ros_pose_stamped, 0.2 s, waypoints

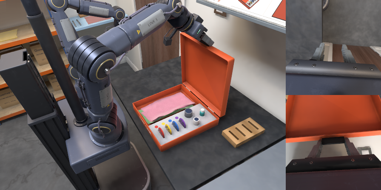R 526 -208 363, 72 0 -69, 1 100 0, 60. L 351 317 149, 0 0 -100, 0 100 0, 47. Base. Camera 28 -776 725, 26 71 -65, 90 -43 -10
right_pose: {position: {x: 0.5262, y: -0.2080, z: 0.3633}, orientation: {x: 0.003, y: 0.920, z: 0.000, w: 0.393}}
right_gripper: {position: 0.0599}
left_pose: {position: {x: 0.3513, y: 0.3171, z: 0.1485}, orientation: {x: 0.000, y: 1.000, z: 0.000, w: 0.001}}
left_gripper: {position: 0.0472}
base: {forward: 0.0000, left: 0.0000, turn_left: 0.000}

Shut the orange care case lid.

right_pose: {position: {x: 0.4765, y: -0.2064, z: 0.3575}, orientation: {x: 0.005, y: 0.942, z: 0.004, w: 0.336}}
right_gripper: {position: 0.0548}
left_pose: {position: {x: 0.3513, y: 0.3172, z: 0.1486}, orientation: {x: 0.000, y: 1.000, z: 0.000, w: 0.001}}
base: {forward: 0.0001, left: 0.0001, turn_left: 0.000}
